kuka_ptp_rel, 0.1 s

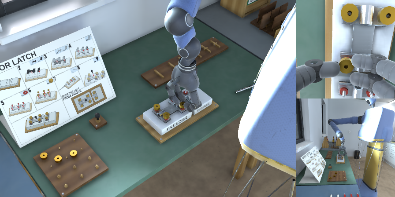R joints 85 35 -128 129 -59 -28 -162, 449 -166 77, 0 0 -100, 94 -35 0, 15, tips 0 -20 159, 15 18 160, -15 18 160. Torso joints 877. Base. Camera 49 766 1111, 36 -61 -71, -86 -52 1

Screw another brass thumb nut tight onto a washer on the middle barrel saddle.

GRIP(8.6)
SET_thumb({thumb_x 0.0, thumb_y -1.1, thumb_z 0.3})
SET_index({index_x 0.0, index_y -2.0, index_z 0.1})
SET_middle({middle_x 0.0, middle_y -2.0, middle_z 0.1})
